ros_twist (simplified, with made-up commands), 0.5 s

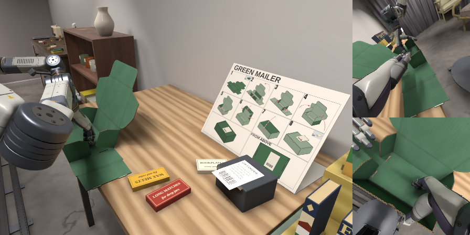R 383 -89 845, -44 21 -87, 89 2 -45, 96, tips 15 -9 123, 21 104 125, 3 104 125, -12 105 121, -28 102 104. L 439 165 859, -8 -24 -97, 6 97 -24, 30, tips 55 -104 74, 27 -144 97, 4 -153 101, -17 -145 97, -40 -123 85. Base. Camera 209 -900 1293, 56 70 -44, 78 -63 0

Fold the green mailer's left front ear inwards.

right_twist: {linear: {x: 0.000, y: 0.000, z: 0.000}, angular: {x: 0.00, y: 0.00, z: 0.00}}
right_gripper: {position: 0.095}
right_thumb: {thumb_x: 0.000, thumb_y: 0.000, thumb_z: 0.000}
right_index: {index_x: 0.000, index_y: 0.000, index_z: 0.000}
right_middle: {middle_x: 0.000, middle_y: 0.000, middle_z: 0.000}
right_ring: {ring_x: 0.000, ring_y: 0.000, ring_z: 0.000}
right_little: {little_x: 0.000, little_y: 0.000, little_z: 0.000}
left_twist: {linear: {x: 0.042, y: -0.150, z: -0.030}, angular: {x: -0.49, y: 0.30, z: -0.12}}
left_gripper: {position: 0.030}
left_thumb: {thumb_x: 0.000, thumb_y: 0.000, thumb_z: 0.000}
left_index: {index_x: 0.000, index_y: 0.000, index_z: 0.000}
left_middle: {middle_x: 0.000, middle_y: 0.000, middle_z: 0.000}
left_ring: {ring_x: 0.000, ring_y: 0.000, ring_z: 0.000}
left_little: {little_x: 0.000, little_y: 0.000, little_z: 0.000}
cmd_vel: {linear: {x: 0.000, y: 0.000}, angular: {z: 0.000}}
